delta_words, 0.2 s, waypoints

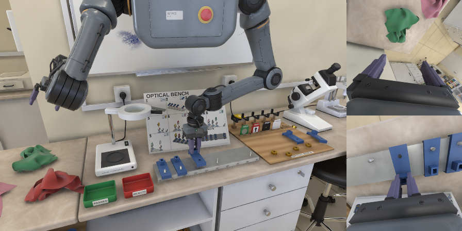R 85 490 780, 0 100 0, -96 0 -29, 18. L -583 305 883, -56 82 -8, -65 -50 -58, 94. Base. Camera 562, -1 39 92, 100 2 0

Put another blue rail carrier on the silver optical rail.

R down 9 tipaway 0 close 18 L right 0 B500500500
